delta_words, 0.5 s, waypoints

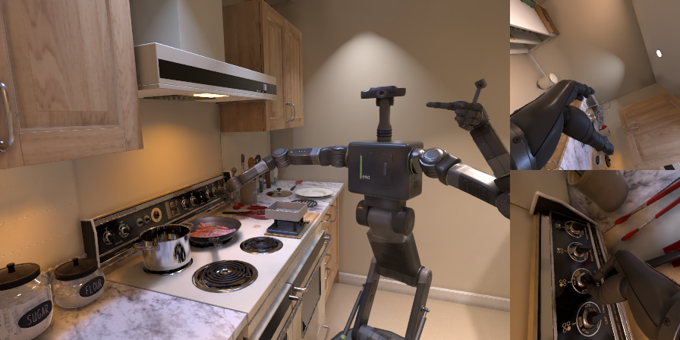R -251 437 1853, -89 20 41, 45 57 69, 0, tips 17 40 123, 16 54 126, 6 45 63, -10 43 56, -22 42 51. L 530 -11 894, -97 -17 -16, -14 -11 98, 96, tips 15 12 123, 21 -106 124, 4 -106 125, -13 -107 122, -28 -104 102. Base. Camera 567, -1 16 99, 100 4 0

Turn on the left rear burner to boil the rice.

R up 1 tipaway 0t500501499i500498499m500499501r500500500l501499501 L right 0 B500500500
